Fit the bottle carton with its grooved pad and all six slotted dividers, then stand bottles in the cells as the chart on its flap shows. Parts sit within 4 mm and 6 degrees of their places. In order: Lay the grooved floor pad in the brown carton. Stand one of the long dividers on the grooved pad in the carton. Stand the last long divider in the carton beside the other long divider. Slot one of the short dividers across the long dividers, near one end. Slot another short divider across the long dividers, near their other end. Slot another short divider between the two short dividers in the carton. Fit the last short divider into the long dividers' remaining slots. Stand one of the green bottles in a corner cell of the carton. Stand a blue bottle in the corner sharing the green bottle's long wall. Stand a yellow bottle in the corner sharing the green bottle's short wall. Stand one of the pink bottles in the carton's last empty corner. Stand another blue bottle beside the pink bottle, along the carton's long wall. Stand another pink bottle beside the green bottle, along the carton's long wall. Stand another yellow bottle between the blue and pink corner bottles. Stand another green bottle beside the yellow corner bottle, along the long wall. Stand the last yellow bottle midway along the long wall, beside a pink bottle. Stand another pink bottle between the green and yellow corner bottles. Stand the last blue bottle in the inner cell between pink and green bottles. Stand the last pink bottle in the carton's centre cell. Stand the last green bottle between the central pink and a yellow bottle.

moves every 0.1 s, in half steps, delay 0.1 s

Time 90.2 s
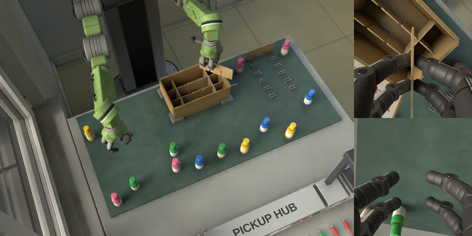C562 R427872421500600500579500561031t519477646i518523647m482523646r482476647e411817497 L519859503501600500549500587000t518505646i518493645m482493646r482506645e497824572

L401506479501530502500
L415506482499528503500
L432506486499522503500
L453504491499514503500
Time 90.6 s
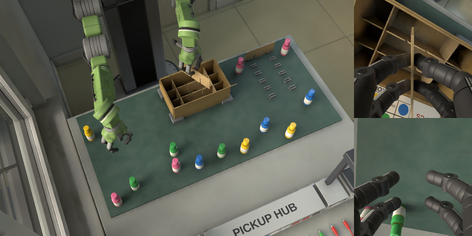C562 R427872421500600500579500561031t519477646i518523647m482523646r482476647e411817497 L499860498500600500567500575000t518505646i518493645m482493646r482506645e493825570

L473502496499510503500
L489500500
hold
hold
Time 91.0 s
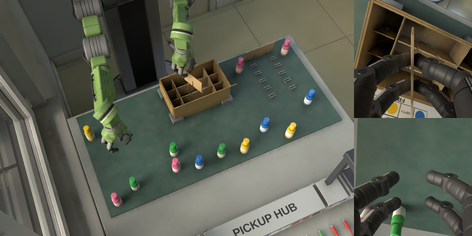C562 R427872421500600500579500561031t519477646i518523647m482523646r482476647e411817497 L494861497499600500571500570000t518505646i518493645m482493646r482506645e492826569

hold
hold
hold
L503500503
hold
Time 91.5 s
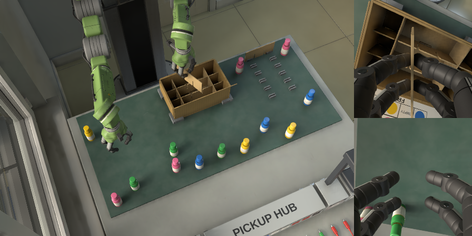C562 R427872421500600500579500561031t519477646i518523647m482523646r482476647e411817497 L494861497499600500571501570000t518505646i518493645m482493646r482506645e492826569

hold
hold
L501512502500502500500
L501526502e500510500
L501532502501504502500e501506504
